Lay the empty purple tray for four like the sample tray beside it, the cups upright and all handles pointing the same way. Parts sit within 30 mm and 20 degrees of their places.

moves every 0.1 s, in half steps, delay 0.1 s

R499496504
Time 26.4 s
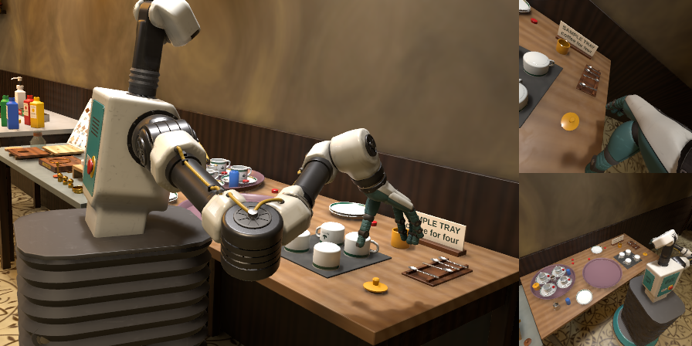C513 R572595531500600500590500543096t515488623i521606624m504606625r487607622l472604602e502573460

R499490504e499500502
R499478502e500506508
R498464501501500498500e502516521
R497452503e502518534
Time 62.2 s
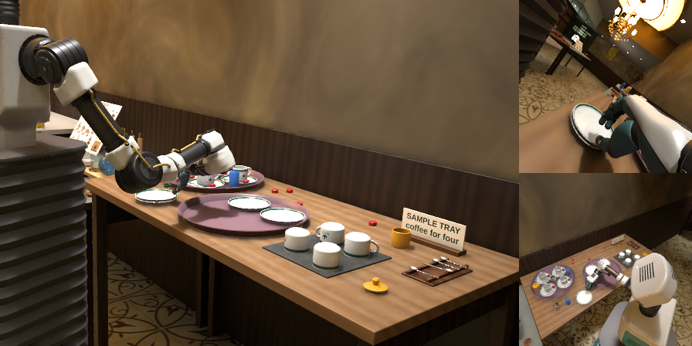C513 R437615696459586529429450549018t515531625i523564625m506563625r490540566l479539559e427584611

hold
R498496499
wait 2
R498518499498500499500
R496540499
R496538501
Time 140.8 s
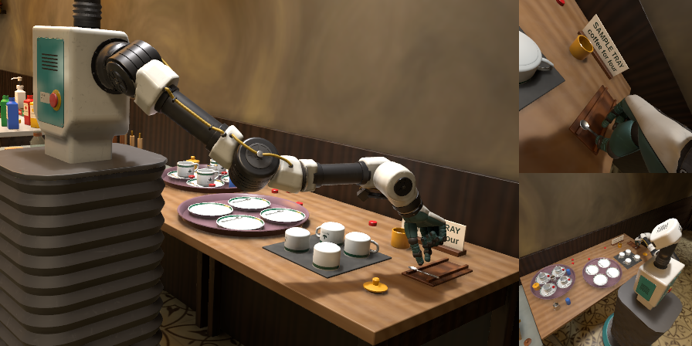C513 R605617566519596482570500571008t515531624i515562626m506544574r490540566l479539559e501562549

hold
R496496501
hold
R496508501500502500500
R496530501
R493538502t500505500i501494500
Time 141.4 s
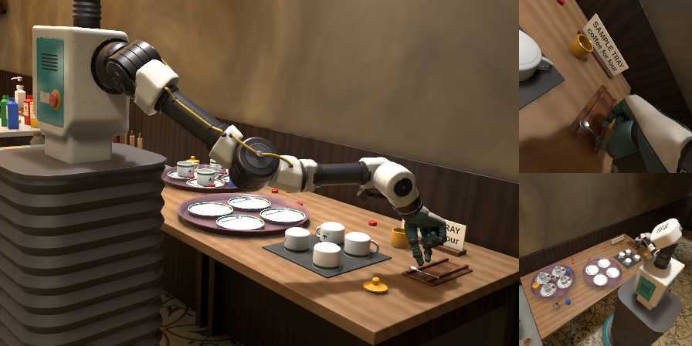C513 R605618566519597482571500571008t515531624i515562626m506544574r490540566l479539559e501562550

R495528503
R496514501500502500500t500505500i501494500
Rt500505500i501494500
R494498500500500500500t500505500i501495500
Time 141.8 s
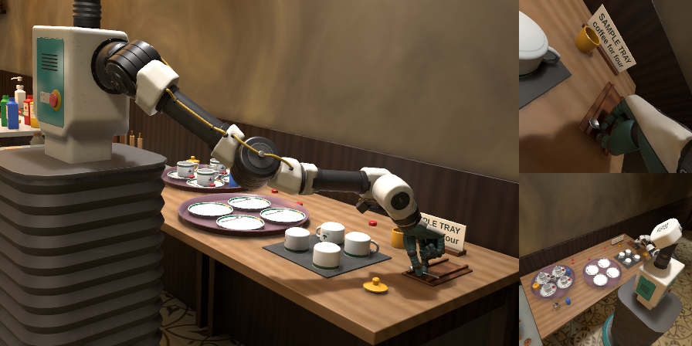C513 R605624566518597482571500570000t515535625i516557626m506544574r490540566l479539559e502562554

Rt500505500i501495499
Rt500503499
Rt501507497i501491497m500500498r500500498l500500499
Ri501490497m500500497r500500497l500500497
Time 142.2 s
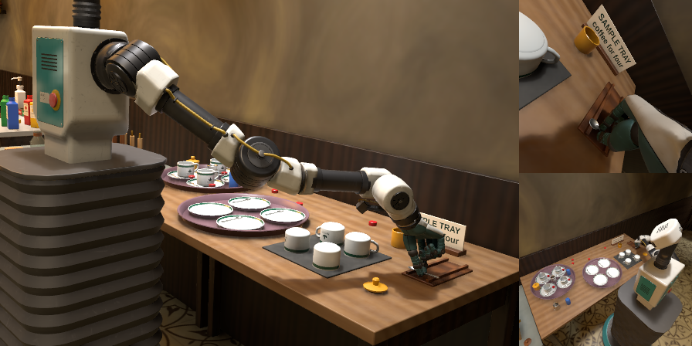C513 R605624566518597482571500570000t515538625i517555626m506544574r490540566l479539559e502562554

R494488498t500508498m500500497
R493466496t501508498m500500497r500500497l501500497
R495434496t501507498i501493498m500500497r500500497
R494404498t501505498i501495498m500500497l500501498
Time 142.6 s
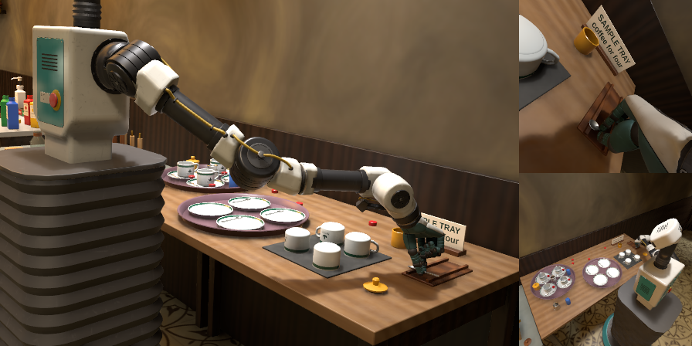C513 R605622566518597482571500570000t515538625i516553626m506544571r491540563l479539556e501562552

R493400504500506500500i501494498m500500497r499501498
R487416509500514500500t501506498m500500499
R483448514502522501500i500497499
R480472519502530501500
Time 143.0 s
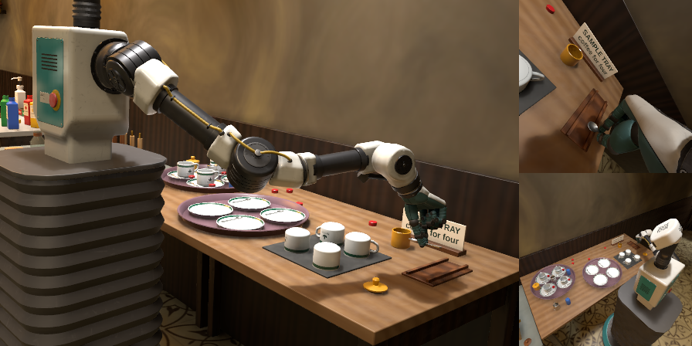C513 R604604566517597481574500567000t514536625i517551625m507544567r490541560l479540554e500561544

R476488524500536500500
R473496525500540500500
R472498525500540500500
R472496523500540500500
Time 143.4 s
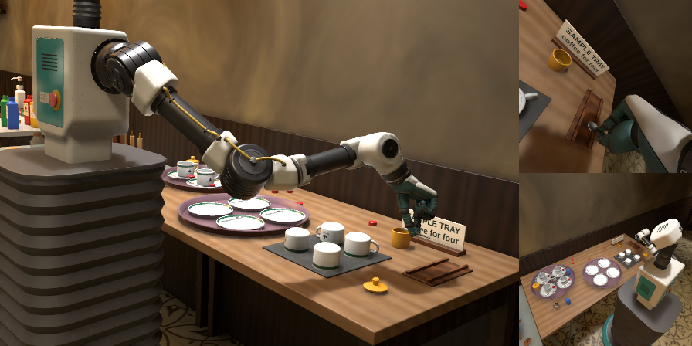C513 R599601571512597478589500546000t515536625i517551625m507544568r490541560l479540554e497566545

R474496523500540500500
R474496523500540500500
R473496525498538499500
R474496523498538499500
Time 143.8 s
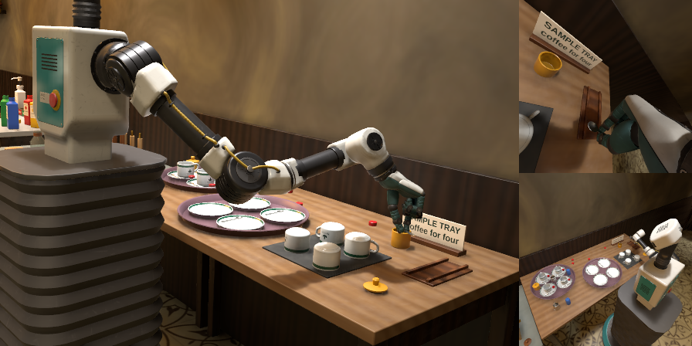C513 R594601576505597475598500519000t515536625i517551625m507544568r490541560l479540554e495571553

R474496523499538502500
R474496523499538502500
R475496522500540500500
R475496522500540500500
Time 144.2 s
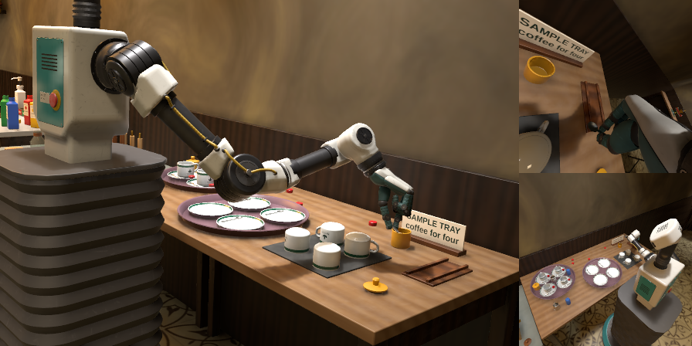C513 R589601581497597475600500491000t515536625i517551625m507544568r490541560l479540554e494573564

R475496522498540499500
R474496523498538499500
R472496523500538500500
R473496521500538500500
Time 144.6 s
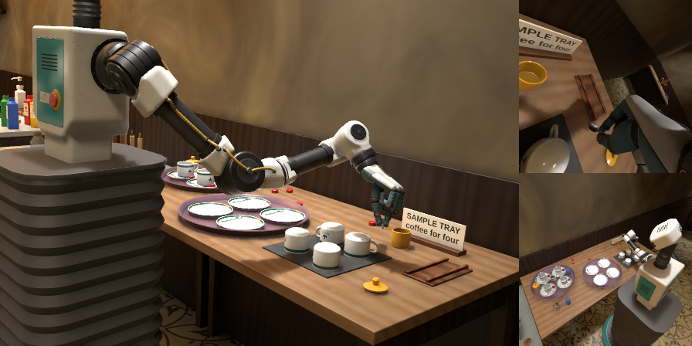C513 R584601585490597476592500462000t515536625i517551625m507544568r490541560l479540554e493573575

R475496522499538502500
R475496522499540502500
R472496523500540500500
R473496521500538500500
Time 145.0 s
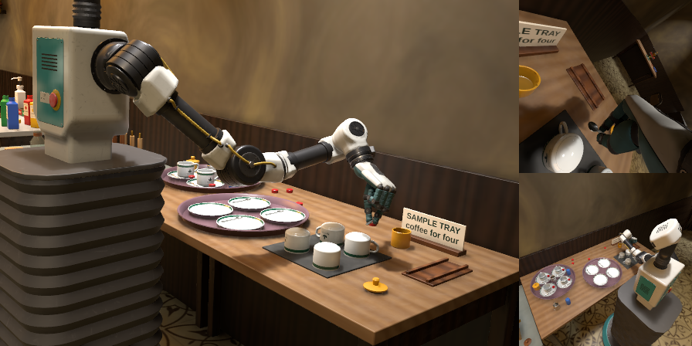C513 R578601590484597480578500437000t515536625i517551625m507544568r490541560l479540554e494569584

R478496516500530500500
hold
hold
hold
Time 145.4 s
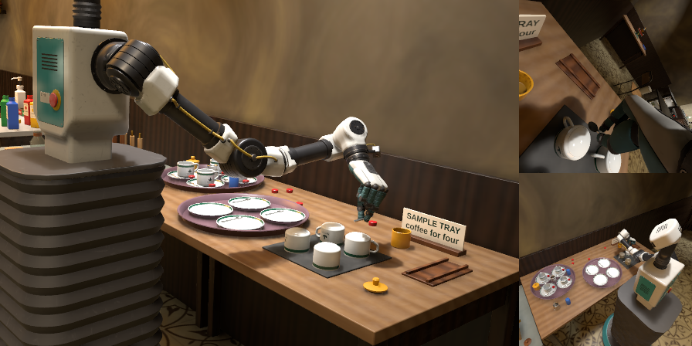C513 R574601594480597484563500423000t515536625i517551625m507544568r490541560l479540554e494566589

hold
B500502500
B499506500
B498513500
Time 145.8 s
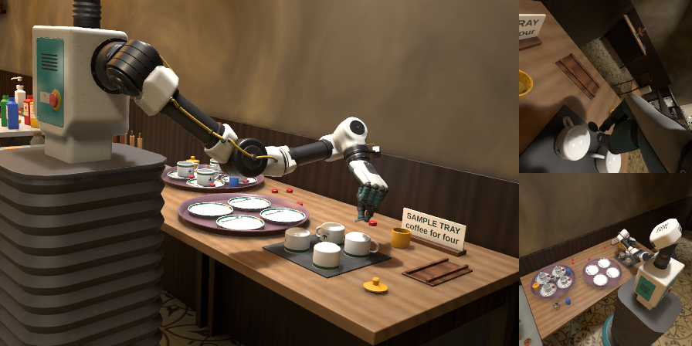C513 R574602594480597484563500423000t515536625i517551625m507544568r490541560l479540554e494566589

B498520500
B497527500
B496534500
B495540500
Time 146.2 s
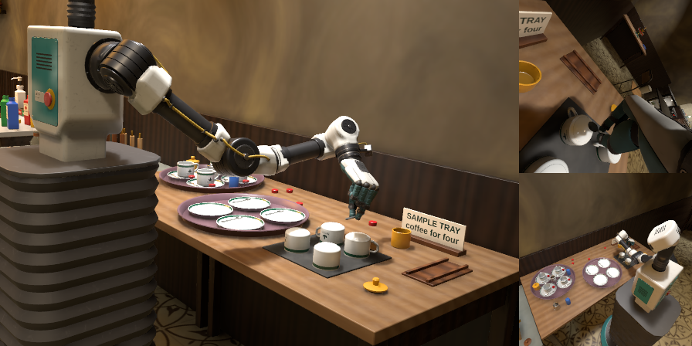C513 R568602599480597484563501423000t515536625i517551625m507544568r490541560l479540554e488567595

B495544500
B494550500
B494553500
B493558500
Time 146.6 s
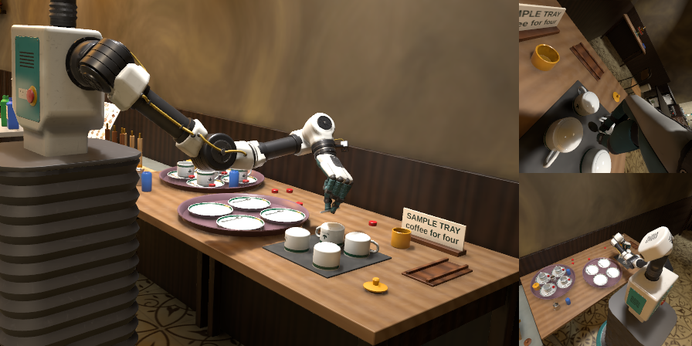C513 R553601611480597484563500423000t515536625i517551625m507544568r490541560l479540554e473567607

B493562500
B493563500
B492566500
B492568500
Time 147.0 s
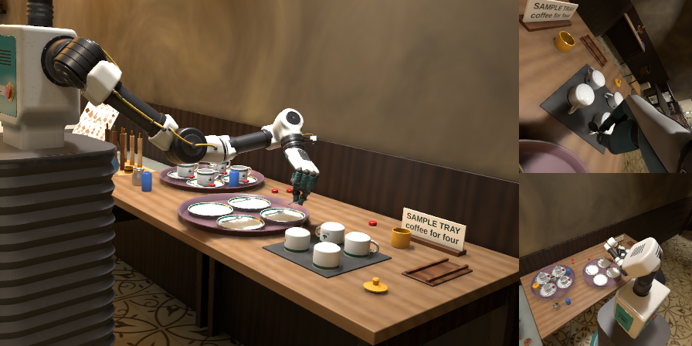C513 R532601628480597484563500423000t515536625i517551625m507544568r490541560l479540554e452567624

B492568500
B492567500
R498496499 B492566500
B493564500
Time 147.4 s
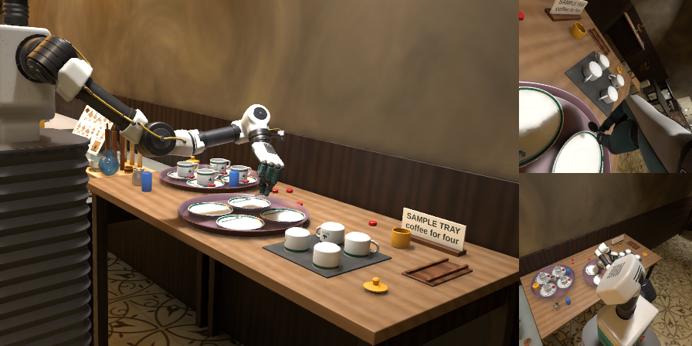C513 R509601647480597484563500423000t515536625i517551625m507544568r490541560l479540554e429566642

B493562500
B493559500
B493555500
B494551500
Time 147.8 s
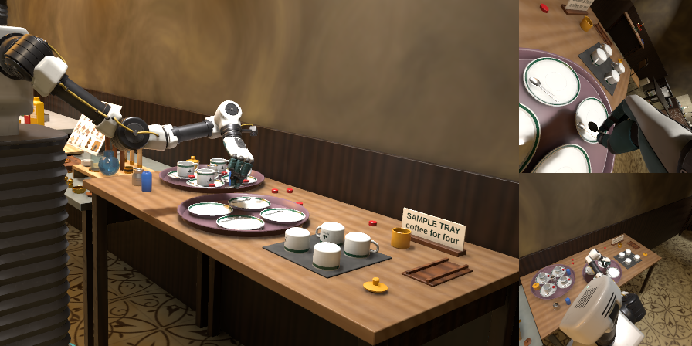C513 R488601664480597484563500423000t515536625i517551625m507544568r490541560l479540554e408566660

B495547500
B495540500
B496534500
B497529500
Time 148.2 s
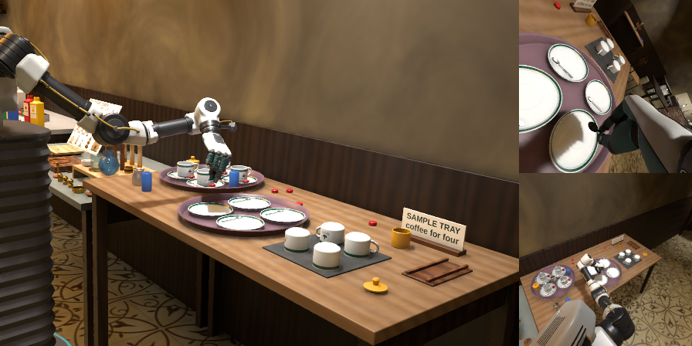C513 R471601678480597484563500423000t515536625i517551625m507544568r490541560l479540554e392566673

B497522500
B498515500
B499508500
hold
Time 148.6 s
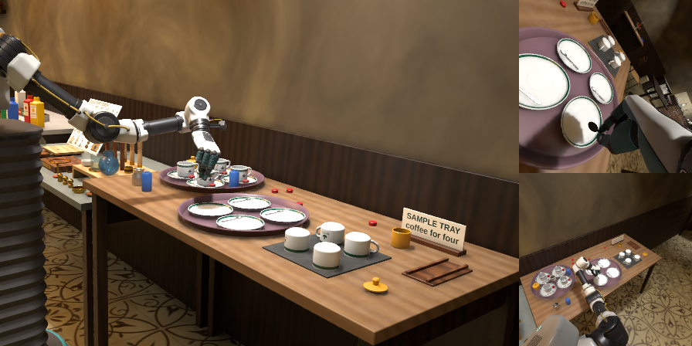C513 R463601684480597484563500423000t515536625i517551625m507544568r490541560l479540554e383566680

hold
hold
hold
hold
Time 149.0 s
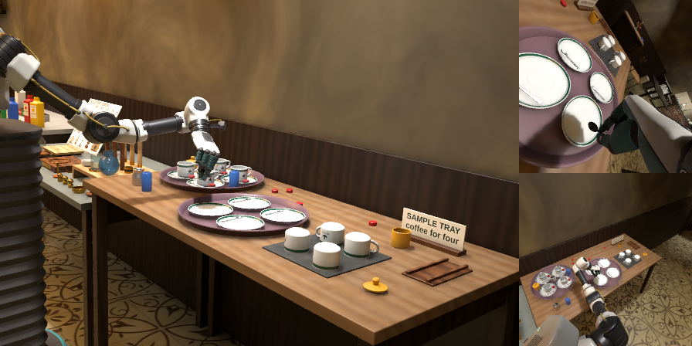C513 R464602684480597484563501423000t515536625i517551625m507544568r490541560l479540554e383566680

hold
hold
hold
R503528497
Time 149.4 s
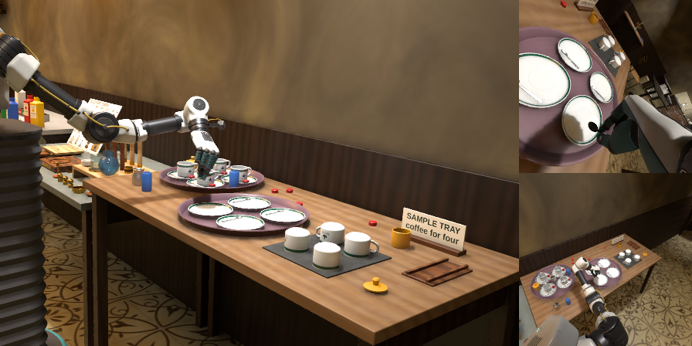C513 R463601684480597484563500423000t515536625i517551625m507544568r490541560l479540554e383566680

R507558496
R505572497
R500564500
R496552501t502509498r500501501
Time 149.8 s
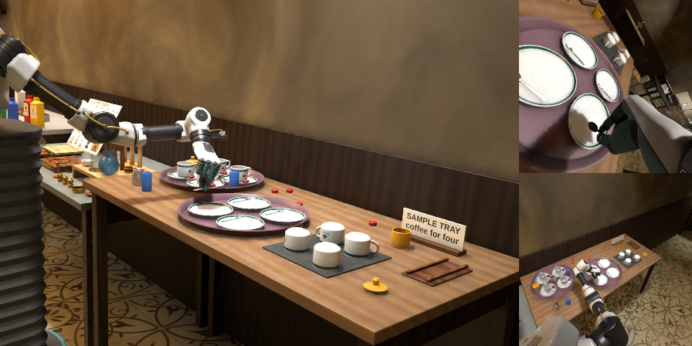C513 R465612684480597484563500423000t515536625i517551625m507544568r490541560l479540554e383566680

R496542501t502508498i500498499
R498530499
R498518499
R498506499
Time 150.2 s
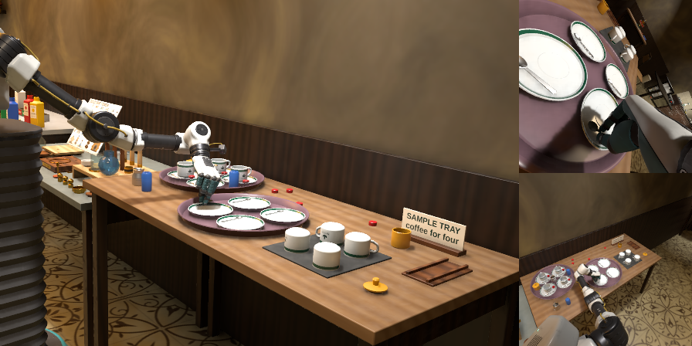C513 R465622684480597484563500423000t515536625i517551625m507544568r490541561l479540554e383566682

hold
hold
Rt501506499i500498500
R496498499t500502500i500499500
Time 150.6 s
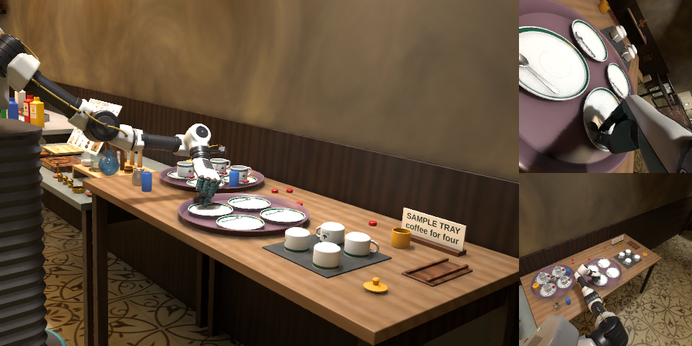C513 R465623684480597484563500423000t515536625i517551625m507544568r490542561l479540554e383566682

Rt500499500i500501500
Rt500496500i500502501
Rt500494500i499504501
Rt501491499i498516501m500500503r500500502l500500502
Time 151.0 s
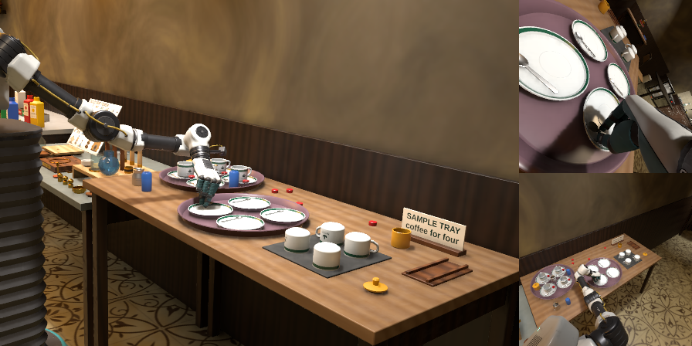C513 R465623684480597484563500423000t514535625i517553626m507544568r490542561l479540554e383566682

Rt501494499i499513499m500500505r500499503
Rt501497500i499513498m500500505r500498503
R496496501i499507497r500499503l500500502
R496476501t501501500i500499499m500500502l501499503
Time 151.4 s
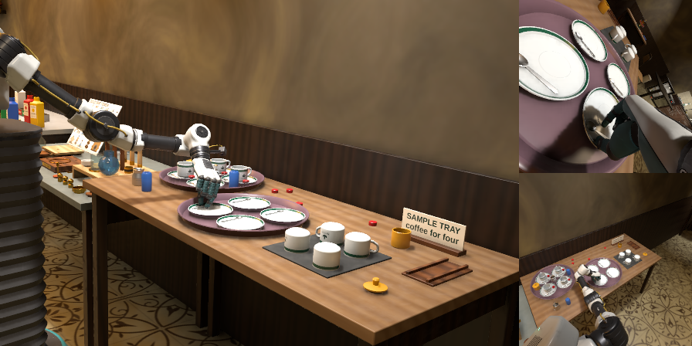C513 R465623683480597484563500423010t515530624i516564625m507544572r490540563l478540556e383566682

R494450500t501506499i501491500m500500499r500501500l501499501
R496418501t500508498i501489500m500500497r500500497l501500498
R497404503501498498500m500500498r500500498l501500498
R500416513505492497500t500498500i500501500l500500499
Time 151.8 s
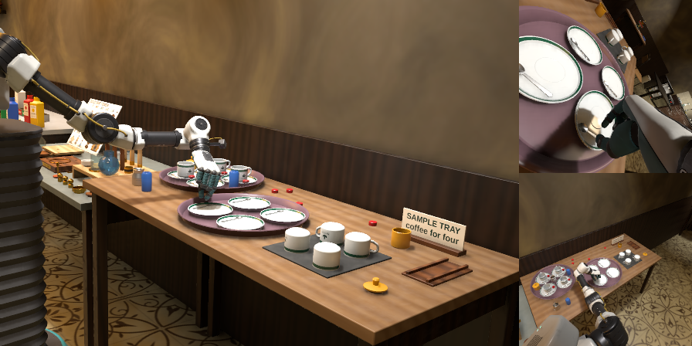C513 R464614684480597484563500423003t516534623i516559624m507544572r490540564l479539558e382567680

R505440525511486497500t500488501i499513501m500500502r500500502l500500502
R510468536516478495500t500483502i499518502
R511486545519474491500t499486501i499515501r500500502
R510496549522472490500m499500502l500500501
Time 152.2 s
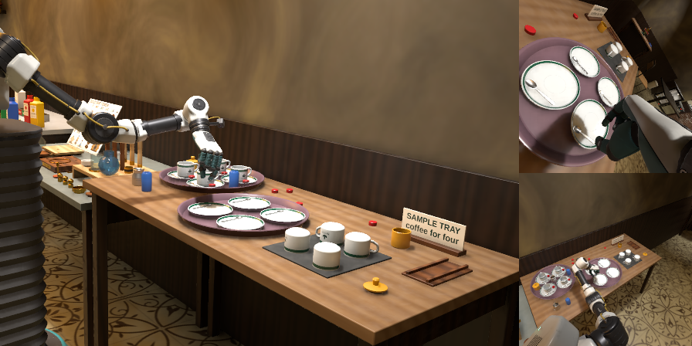C513 R466602690485598491573504432019t515523624i515571625m507544573r490540565l479540558e382568679

R511496552524470489500t500497500r500500501
R512496550524470489500m500500501
R513496548524472491500l500500501
R512496550524472491500
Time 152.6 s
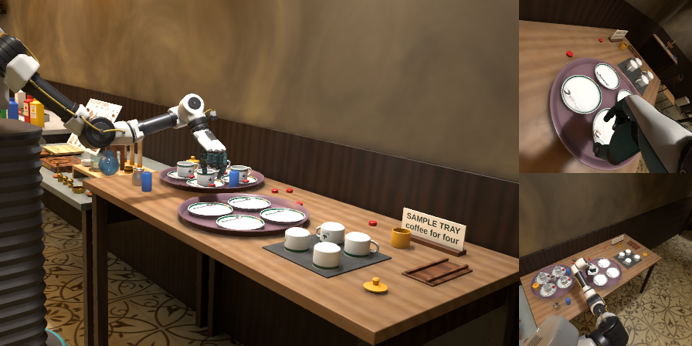C513 R469602700492600503585508447027t515518624i515576625m506544574r490540566l478539559e380570678

R512498550522472490500
R513496548522470490500
R513496548524470491500
R513496548524472491500
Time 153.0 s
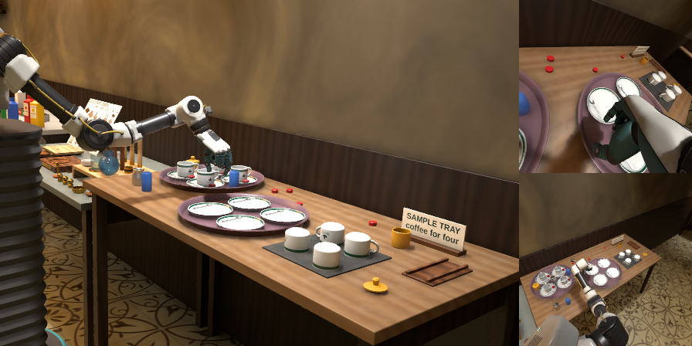C513 R473602711497598518594509468027t515518624i515576625m506544574r490540566l478539560e380572676

R514498550524472491500
R514498550522472490500
R514498550522470488500
R515498548524470489500
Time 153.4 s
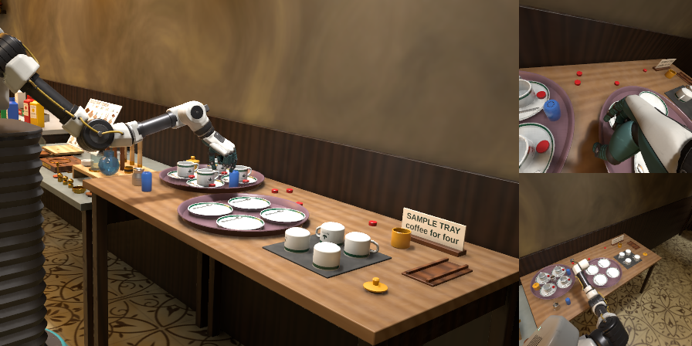C513 R477602724497593535600506493027t515518624i515576625m506544574r490540566l478539560e381571675

R514496544522474490500
R508494528514484494500
hold
hold
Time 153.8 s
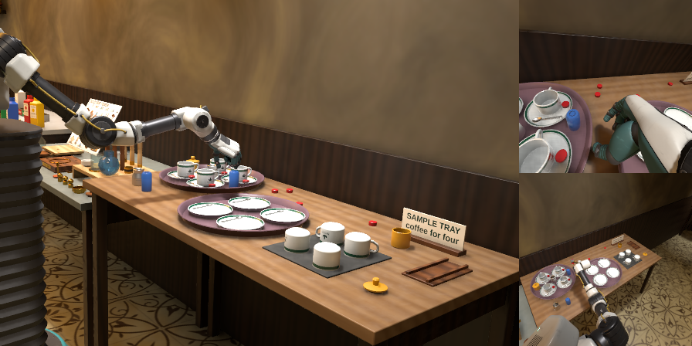C513 R479602732496589546600500508027t515518624i515576625m506544574r490540566l478539560e383569675

hold
B500499500
B500494504
B501483511
